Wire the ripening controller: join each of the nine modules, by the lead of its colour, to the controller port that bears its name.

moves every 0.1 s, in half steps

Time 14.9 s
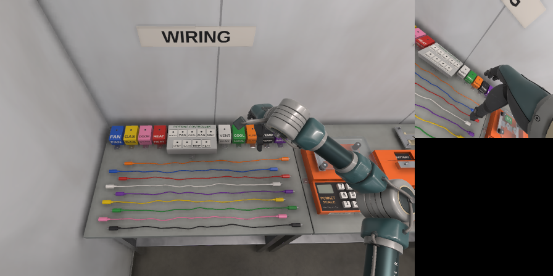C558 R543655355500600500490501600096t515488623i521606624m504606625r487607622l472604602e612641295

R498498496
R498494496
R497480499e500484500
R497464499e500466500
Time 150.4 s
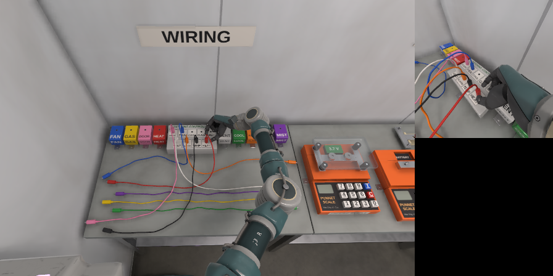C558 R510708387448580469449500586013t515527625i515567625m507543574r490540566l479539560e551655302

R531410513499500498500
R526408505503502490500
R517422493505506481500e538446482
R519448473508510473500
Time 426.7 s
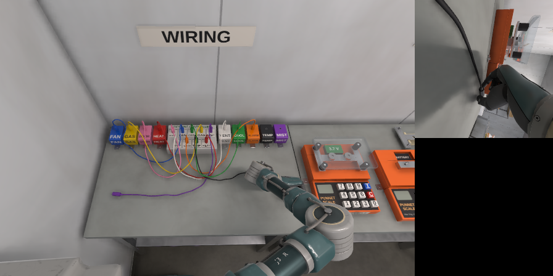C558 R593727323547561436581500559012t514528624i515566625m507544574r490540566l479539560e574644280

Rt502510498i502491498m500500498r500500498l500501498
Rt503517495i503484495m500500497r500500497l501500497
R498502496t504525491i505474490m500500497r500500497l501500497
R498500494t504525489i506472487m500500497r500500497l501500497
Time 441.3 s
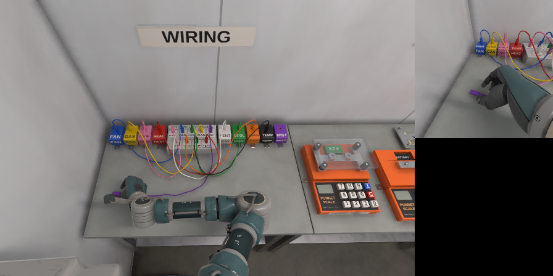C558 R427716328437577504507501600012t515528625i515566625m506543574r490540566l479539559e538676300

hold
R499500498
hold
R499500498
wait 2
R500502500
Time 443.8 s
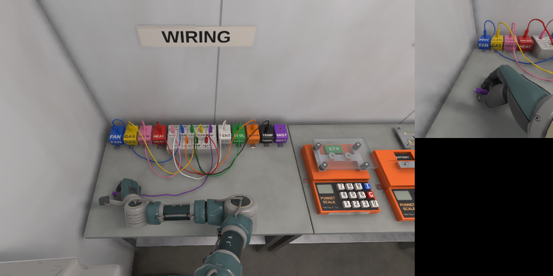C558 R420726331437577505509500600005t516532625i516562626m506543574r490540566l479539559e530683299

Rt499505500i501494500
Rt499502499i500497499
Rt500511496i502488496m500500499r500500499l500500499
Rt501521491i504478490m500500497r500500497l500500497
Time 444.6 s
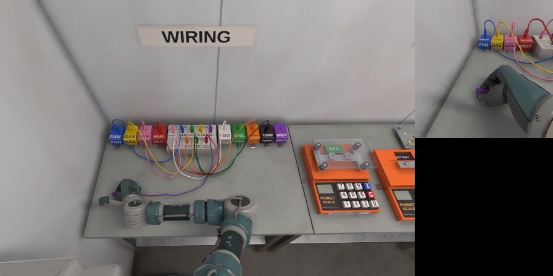C558 R420726331437577505509501600001t516535624i516558625m506544570r490540562l479539556e530683299

Rm500500497r500500497l500500498
R499498498m500500497r500500497l500500498
R499496498
R499488498m500500497r500501498l500501498
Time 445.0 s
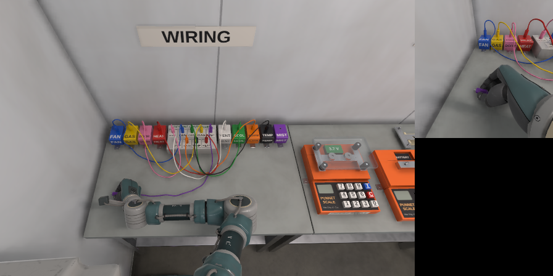C558 R420726331437577505509501600001t516535624i516558625m507544566r491540559l479540553e530683299

R499480498t502519493i504481492m500500497r500501498
R499482498t501512496i502488496l500501498
R499490498m500501498r499501499
Ri500487495r499501499l500501499
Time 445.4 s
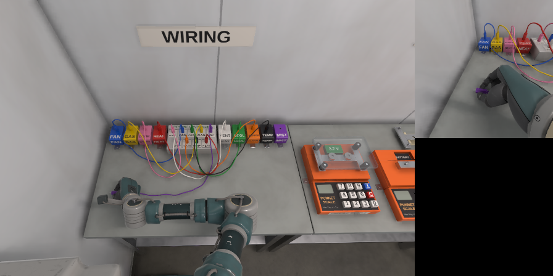C558 R420723331437577505509501600001t516535624i516559626m507544563r490541557l479541551e530682300

Rr499501499
hold
R507494491
R521484478e524490495
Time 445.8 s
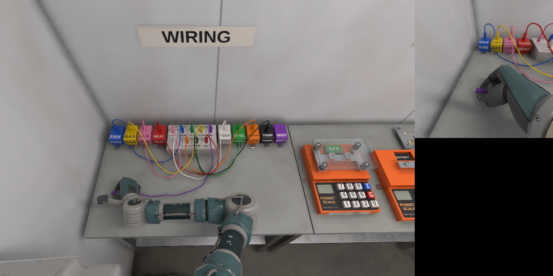C558 R421723330437577505509501600002t516535624i516559626m507545562r490542556l478542551e531681300

R546478470503496497500e550478490
R574474470506490493500e576462484
R591476474510484487500t502514496i502486495r500501500e592448477
R597476478512480482500e594436472
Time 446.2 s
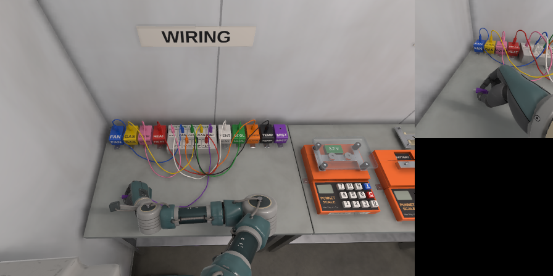C558 R435718324440580505503496600002t516535624i516559626m507545562r490542556l478542551e545674296

R596480480512476478500t502517494i502483493e592430467
R597480484512474478500t502514495i502486495e591422458
R595482485514474477500
R596482487514474477500
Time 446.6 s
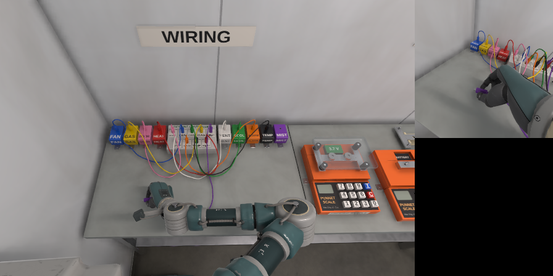C558 R456714321453588503484488598002t517535624i516559625m507545562r490543556l478542551e564659287

R594484487514474477500t501512496i502487496
R592484488514474477500t501514495i502486495
R591484489514472475500t501512496i502487495
R587486490514472475500
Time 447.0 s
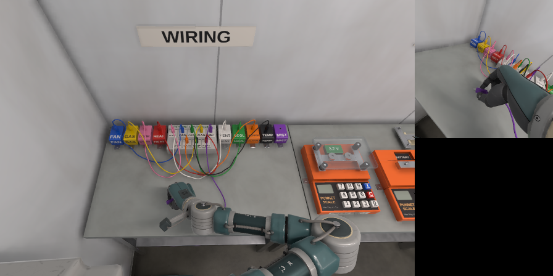C558 R477710318468595505463482591002t517535624i516559626m507545562r490543556l478542551e577646272

R586488493514472475500
R583488492514472475500t501513496
R581488493515472474500
R579490493515472474500
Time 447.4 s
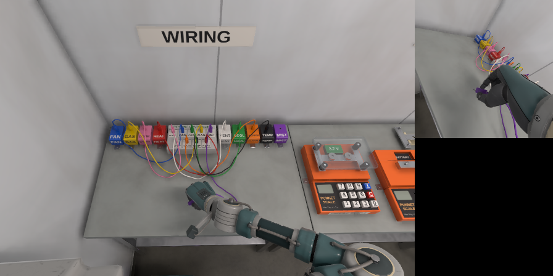C558 R495708317483598510442482580002t517535624i516559625m507545562r490543556l478542551e584637254

R576492495516472476500
R572492496516472476500
R569492495515472474500
R568494496515472474500
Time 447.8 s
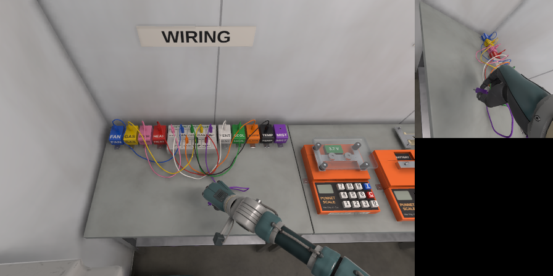C558 R512706317497598519425485565002t517535624i516559625m507545562r490543556l478542551e586634239

R566496497514472475500
R564498498514472475500e496500452
R562498498515470474500e497502456
R560500499515470474500e497502460
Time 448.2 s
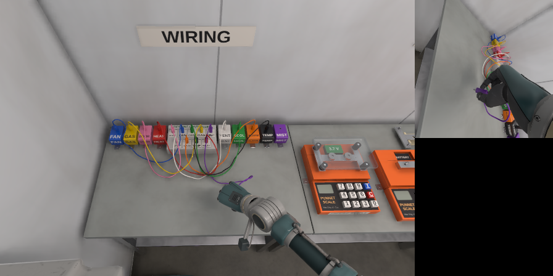C558 R526705317509595530412493547002t517535624i516559625m507545562r490543556l478542551e586634229

R558502500515472474500
R557502502515472474500
R557504502515472474500
R557506502515472474500
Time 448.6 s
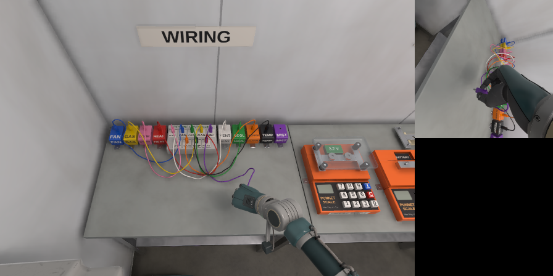C558 R539706318518588543404506528002t517535624i516559625m507545562r490543556l478542551e585634223

R557510502515472474500
R558510504515472474500
R558514504515472474500
R559518506516472476500e497510486
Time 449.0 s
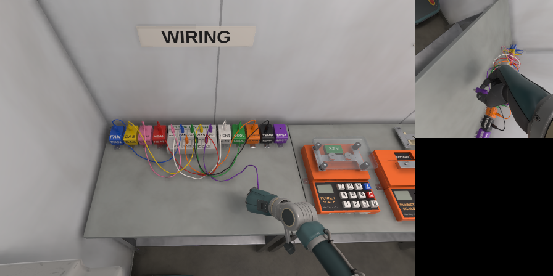C558 R551708319523580555403519512002t517535624i516559625m507545562r490543556l478542551e584634220

R561522505516472476500e497514493
R563524507515472474500e498510496
R568530507514472475500e500508500
R572536507514474475500
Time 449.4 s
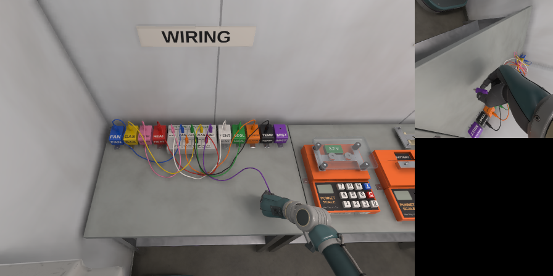C558 R566713321523568569407537494002t517535624i516559625m507545562r490543556l478542551e584636218

R572538507511478480500
R565538506509486485500
R551532503506492493500
R537524500
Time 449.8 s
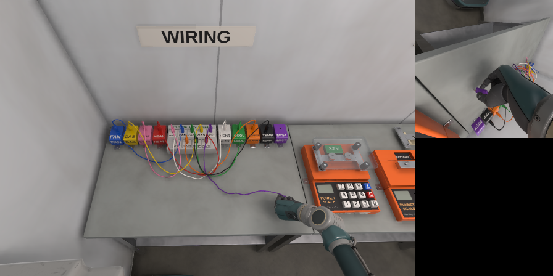C558 R580721322521561576413547486002t517535624i516559625m507545562r490543556l478542551e584638221

R522512500
hold
hold
hold
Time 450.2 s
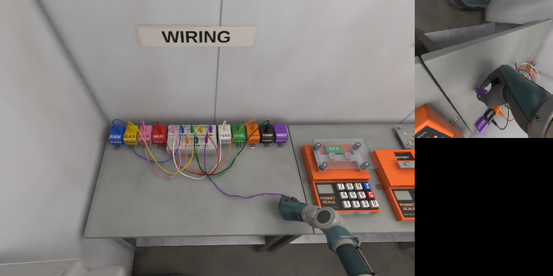C558 R583723322521561576413547486002t517535624i516559625m507545562r490543556l478542551e585638223

hold
Rt501509497i501491497
Rt500503499i500497499
Rt500499500i500501500
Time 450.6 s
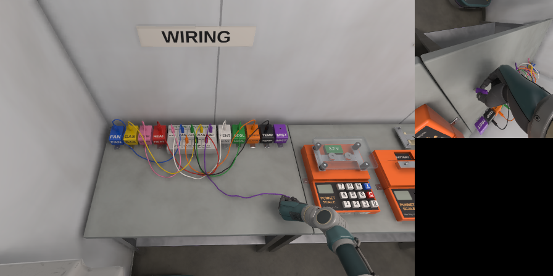C558 R583723322521561576413547486003t517534624i516559625m507545562r490543556l478542551e585638223

Rt500499500i500501500
Rt500498500i500502500
Rt500498500i500502500
Rt500495500i500505500m500500502r500499502l500499501
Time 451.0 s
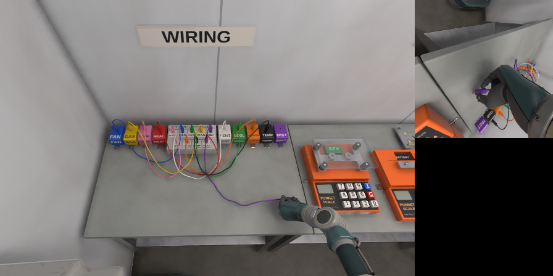C558 R583723322521561576413547486007t517531624i516562626m507545562r490543556l478542551e585638223

Rt499496500i499505500m500499505l500499504
Ri499503500m500499509r500498506l501498506
Rm500498505r500499504l500500504
Rm500498504l500500503
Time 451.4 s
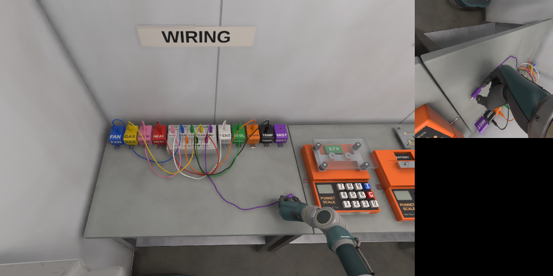C558 R583723322521561576413547486012t516528624i515567626m507543570r490541562l478540556e585638223

Rm500500502r500500502l500500502
Rm499501504
Rr500500502
Rr500500502l501500501
Rt499500500r500500502
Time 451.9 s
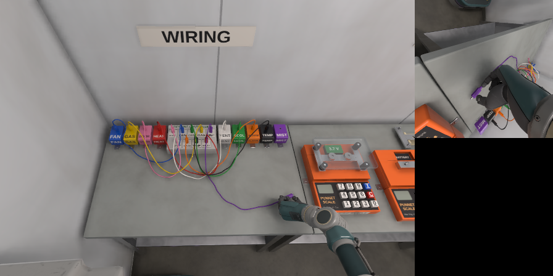C558 R583723322521561576413547486012t516528624i515567626m506543574r490540564l478540558e585638223

R498498496r500500502
R498494486l500499501
R498490473
R498480464
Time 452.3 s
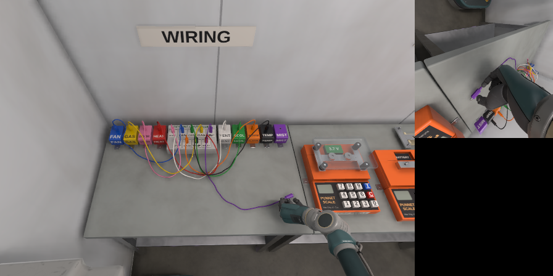C558 R583722319521561576413547486012t515528624i515567626m506543574r490540566l478539559e584638219

R498472458
R493458462
R485448469
R481442480
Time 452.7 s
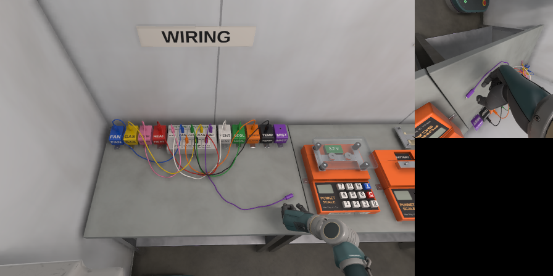C558 R581713312521561577413547486012t515528624i515567626m506543574r490540566l478539559e581637209

R482446488
R488466496
hold
hold
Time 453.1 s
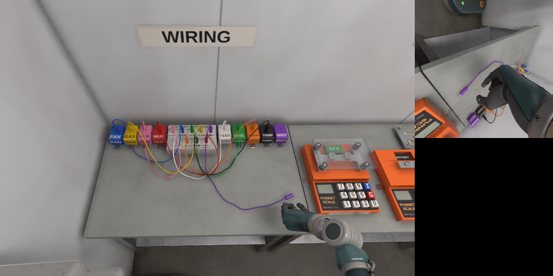C558 R580707311521561576413547486012t515528624i515567626m506543574r490540566l478539559e580636205

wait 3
R498498501
hold
hold
R496498502497502499500
R492494507493514499500
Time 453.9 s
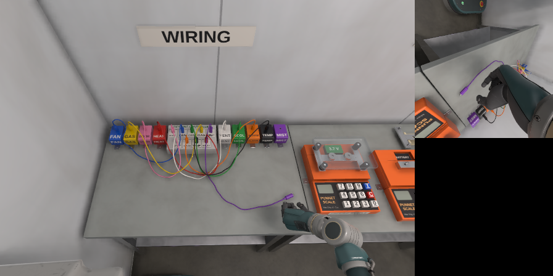C558 R580707311522562575413547487012t515528624i515567626m506543574r490540566l478539559e580636205

R486490514488528496500e508484519
R485492515485534495500
R486498512488536496500
R487504512492536497500
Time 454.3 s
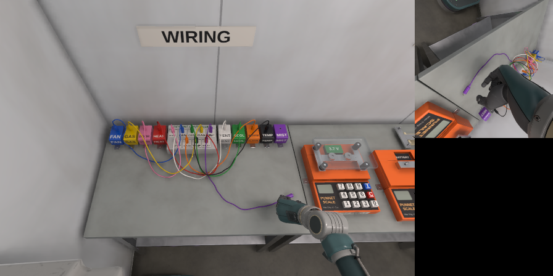C558 R578706314541567562413549504012t515528624i515567626m506543574r490540566l478539559e582632210

R487504512495538498500
R487504512498538501500
R487508512501540502500
R489510511502538504500
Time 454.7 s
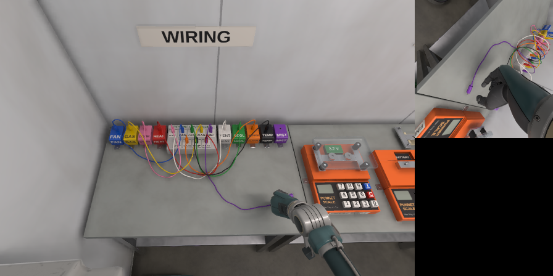C558 R577708316556568547417549527012t515528624i515567626m506543574r490540566l478539559e583631215

R489510511503538503500
R489508511504536505500e506512519
R489508509506536504500
R490510508508536503500
